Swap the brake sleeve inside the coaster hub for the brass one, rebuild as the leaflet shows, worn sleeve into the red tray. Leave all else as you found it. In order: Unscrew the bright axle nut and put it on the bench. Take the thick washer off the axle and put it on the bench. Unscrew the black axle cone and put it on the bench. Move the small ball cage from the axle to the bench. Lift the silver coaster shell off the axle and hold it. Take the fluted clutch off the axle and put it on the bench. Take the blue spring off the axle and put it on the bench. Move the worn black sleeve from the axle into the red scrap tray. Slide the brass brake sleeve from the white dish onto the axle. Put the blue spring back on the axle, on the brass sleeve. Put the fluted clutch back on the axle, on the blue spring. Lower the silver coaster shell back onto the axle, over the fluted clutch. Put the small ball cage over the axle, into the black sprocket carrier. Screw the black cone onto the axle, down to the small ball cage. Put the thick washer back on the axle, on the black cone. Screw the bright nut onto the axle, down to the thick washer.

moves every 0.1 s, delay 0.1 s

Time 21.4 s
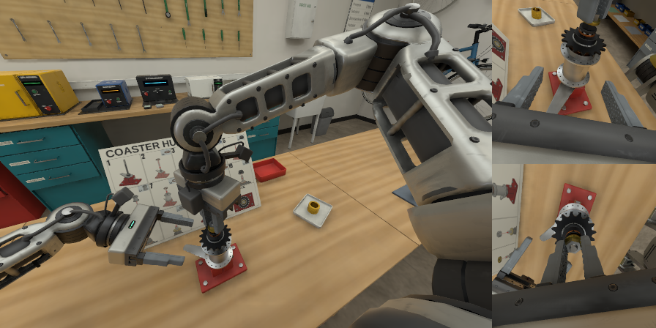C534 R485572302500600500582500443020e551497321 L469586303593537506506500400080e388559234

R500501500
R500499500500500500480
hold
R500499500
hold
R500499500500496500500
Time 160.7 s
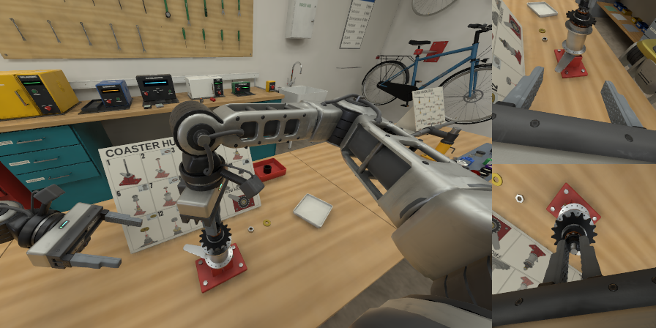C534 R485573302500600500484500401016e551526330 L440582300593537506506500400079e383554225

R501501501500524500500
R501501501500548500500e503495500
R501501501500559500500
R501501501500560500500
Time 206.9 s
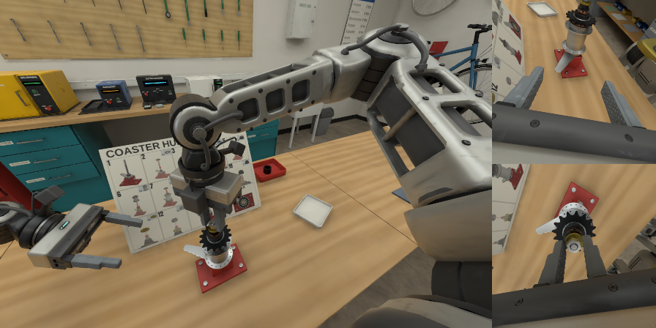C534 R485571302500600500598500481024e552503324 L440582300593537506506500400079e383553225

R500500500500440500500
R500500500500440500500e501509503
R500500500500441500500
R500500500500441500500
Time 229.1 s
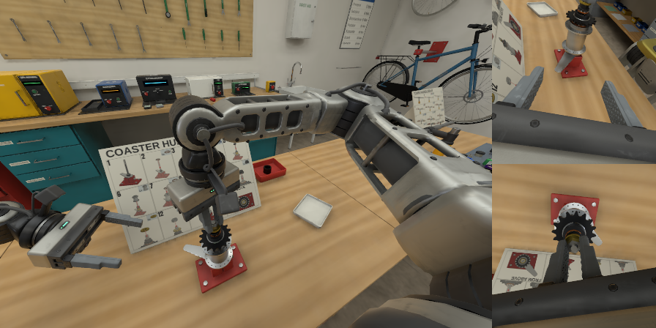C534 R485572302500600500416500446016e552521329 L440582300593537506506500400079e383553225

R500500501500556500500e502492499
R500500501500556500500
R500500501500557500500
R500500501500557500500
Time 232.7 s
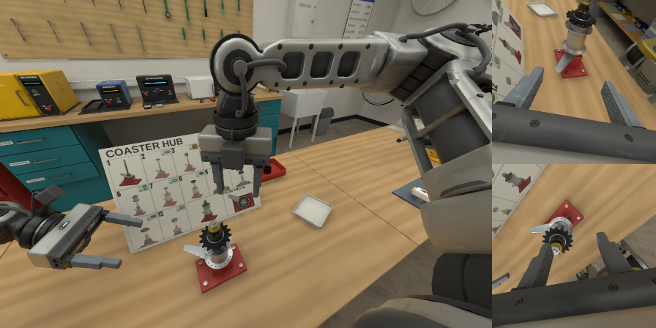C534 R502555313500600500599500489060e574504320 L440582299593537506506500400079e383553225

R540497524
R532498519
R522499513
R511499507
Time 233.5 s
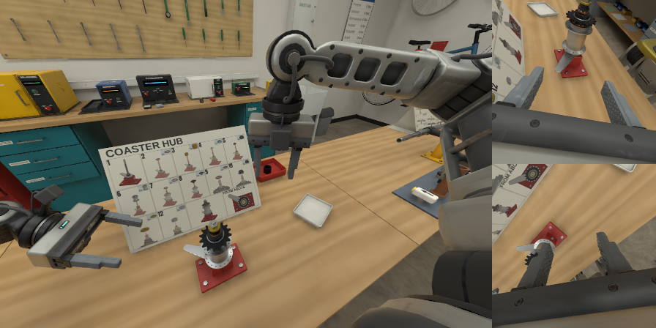C534 R517554322500600500599500489060e588510316 L440582300593537506506500400079e383553225

hold
hold
hold
hold
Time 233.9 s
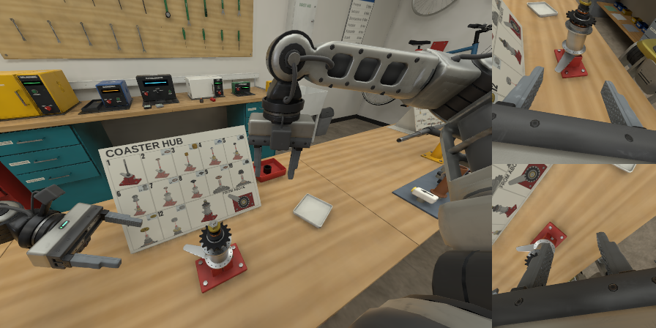C534 R517554322500600500599500489060e588510315 L440582300593537506506500400079e383553225

hold
hold
hold
hold
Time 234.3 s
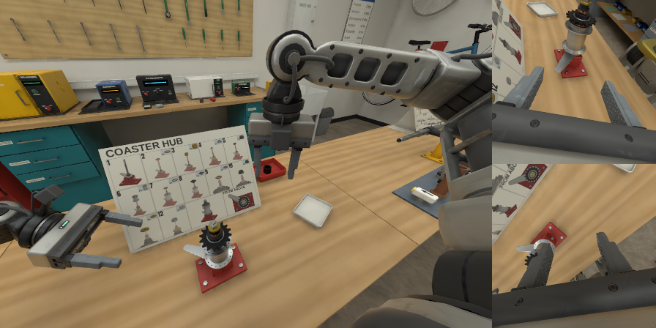C534 R517554322500600500599500489060e588510315 L440582300593537506506500400079e383553225

done
